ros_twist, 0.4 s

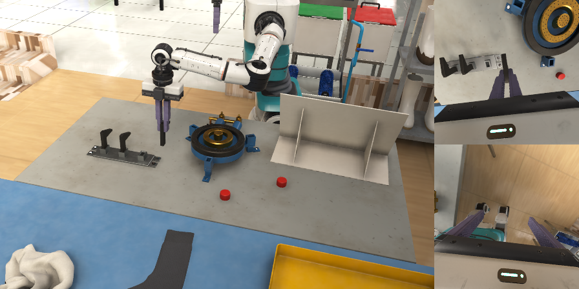R 265 -149 1091, 0 0 -100, 0 -100 0, 128. L 413 556 958, 2 5 -100, -98 21 -1, 12. Base. Camera 197 1797 1722, 2 -83 -55, -100 -4 3

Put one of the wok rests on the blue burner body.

right_twist: {linear: {x: 0.000, y: 0.000, z: 0.000}, angular: {x: 0.00, y: 0.00, z: 0.00}}
right_gripper: {position: 0.128}
left_twist: {linear: {x: -0.243, y: 0.072, z: -0.008}, angular: {x: -0.02, y: 0.02, z: -0.01}}
left_gripper: {position: 0.000}
cmd_vel: {linear: {x: 0.000, y: 0.000}, angular: {z: 0.000}}
